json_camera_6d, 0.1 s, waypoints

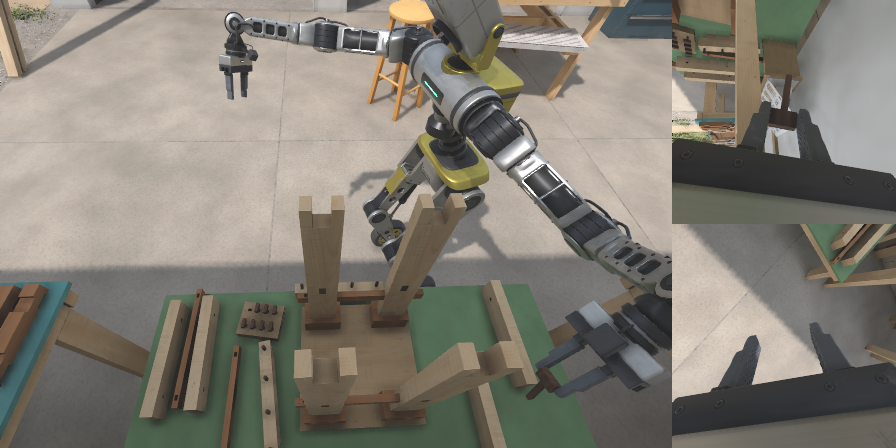R -339 -446 1097, -12 85 52, -41 43 -80, 59. L 340 239 496, -62 68 39, 21 62 -75, 31. Base. Camera 1194, 3 -57 -82
{"right": {"position": [-0.339, -0.446, 1.097], "rotation": [0.904, 0.311, -0.294, -0.410, 0.432, -0.803], "gripper": 0.059}, "left": {"position": [0.340, 0.239, 0.496], "rotation": [0.758, 0.381, 0.530, 0.213, 0.623, -0.753], "gripper": 0.031}, "base": [0.000, 0.000, 0.000]}

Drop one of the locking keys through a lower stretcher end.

{"right": {"position": [-0.340, -0.446, 1.097], "rotation": [0.904, 0.311, -0.294, -0.410, 0.432, -0.803], "gripper": 0.059}, "left": {"position": [0.361, 0.278, 0.558], "rotation": [0.728, 0.280, 0.626, 0.218, 0.771, -0.598], "gripper": 0.000}, "base": [0.000, 0.000, 0.000]}
